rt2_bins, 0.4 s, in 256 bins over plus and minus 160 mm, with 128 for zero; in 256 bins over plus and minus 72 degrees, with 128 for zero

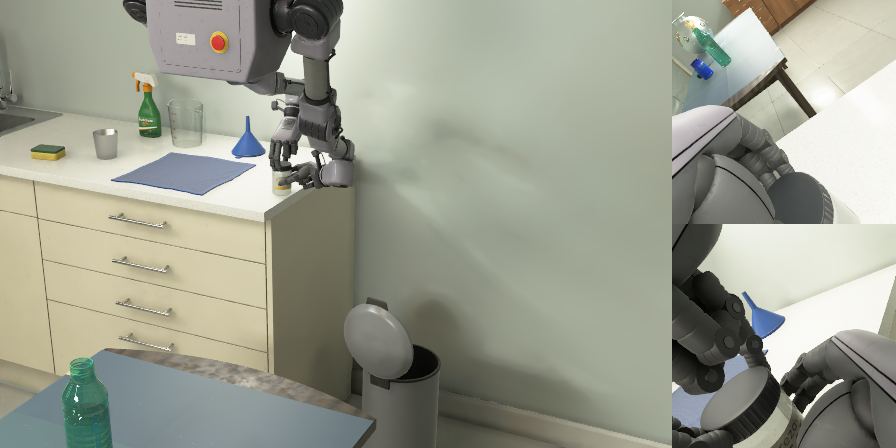R 493 105 956, -23 90 -37, 97 25 0, 48, tips 13 13 124, 23 77 125, 5 76 125, -12 43 56, -28 40 51. L 485 113 1001, 0 0 -100, 100 5 0, 49, tips 21 -12 125, 23 -76 125, 5 -74 125, -12 -43 56, -28 -40 51. Base. Camera -1890 -1195 1859, 84 40 -36, 43 -90 1

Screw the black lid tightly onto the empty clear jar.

0 128 128 129 128 128 128 142 126 89 141 129 148 133 128 146 135 128 128 128 128 128 128 128 128 128 128 128 129 159 135 164 138 130 108 133 128 111 134 128 128 128 128 128 128 128 128 128
